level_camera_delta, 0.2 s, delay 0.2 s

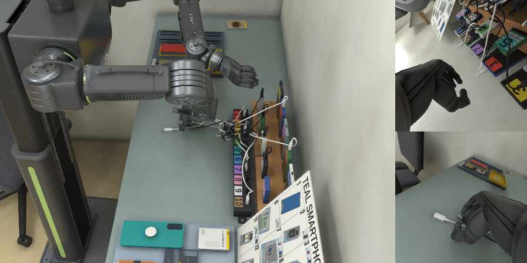R -52 1082 1111, -37 93 -1, -2 0 100, 12, tips 14 22 90, 14 57 92, 5 37 62, -8 34 56, -18 33 50. L 184 876 1101, 98 14 13, -13 0 99, 6, tips 14 -26 90, 15 -53 92, 5 -37 62, -9 -34 55, -18 -32 50. Base. Camera 1109, 0 71 71, 100 0 0

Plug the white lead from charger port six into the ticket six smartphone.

R465514498500492500497t500502499i500498499m500500499r500501500l501500499 L500500500500500500501t500500500i500500499m500500500r500500499l501500499 B500500500
